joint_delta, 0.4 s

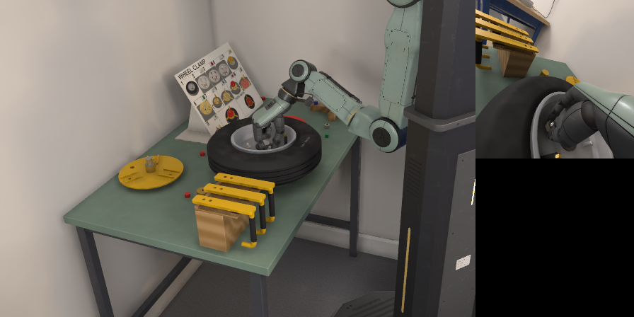R joints -17 -1 115 31 -92 -52, 433 228 848, 0 0 -100, 25 97 0, 2, tips 13 41 149, 28 70 150, 8 54 83, -14 51 75. Torso joints 669. Base. Camera -956 907 1647, 82 -33 -47, -42 -91 -8

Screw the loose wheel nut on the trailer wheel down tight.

R500500500500500500498t507499500i494503500m500500499r500500499 B500500500
